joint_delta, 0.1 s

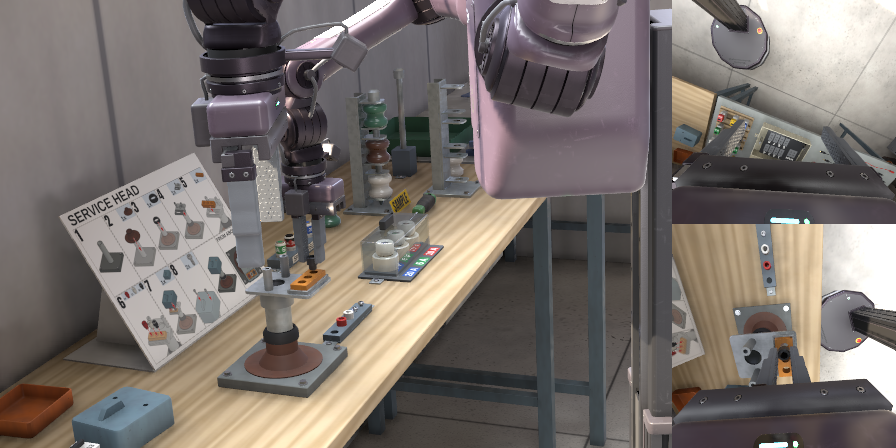R joints 92 70 -112 113 -71 -7 60, 393 -321 1020, 0 0 -100, -95 32 0, 17. L joints 17 135 -10 117 -77 42 111, 330 440 1307, 0 0 -100, 0 100 0, 110. Torso joints 900. Base. Camera 168 1335 1590, 10 -95 -30, -99 -8 -8

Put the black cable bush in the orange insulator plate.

R490498497496511494496483 L502500499501500500500500 B500500500
